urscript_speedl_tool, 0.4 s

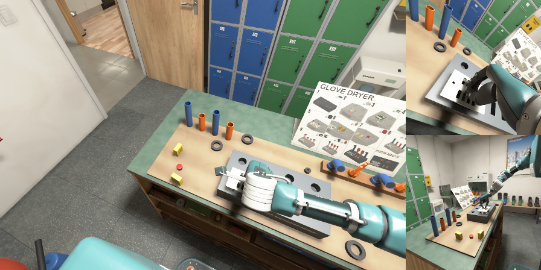R 155 604 270, -2 100 5, 43 -4 90, 7, tips 15 35 124, 24 56 126, 7 57 125, -10 43 56, -22 41 51. Base. Camera 732, 0 79 62, 100 0 0

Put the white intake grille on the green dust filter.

speedl(in_tool([0.001, -0.001, 0.010, 0.00, 0.00, 0.00]), a=5)
rq_move(255)
set_thumb([0.000, 0.000, 0.000])
set_index([0.000, 0.000, 0.000])
set_middle([0.000, 0.000, 0.000])
set_ring([0.000, 0.000, 0.000])
set_little([0.000, 0.000, 0.000])
set_base([0.000, 0.000, 0.000])
